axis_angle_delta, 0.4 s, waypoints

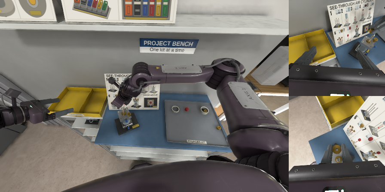R 489 84 253, 33 48 -81, 82 -57 0, 23. L 478 332 309, 61 -54 -57, -67 -75 0, 110. Base. Camera 132 -11 703, 64 -12 -76, -19 -98 0

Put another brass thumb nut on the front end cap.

right position: 0.3 0.8 -0.3; rotation: 0.12 0.02 0.99 1.6; gripper: 0.0
left position: -0.1 -0.1 0.1
base: 0.0 0.0 0.0
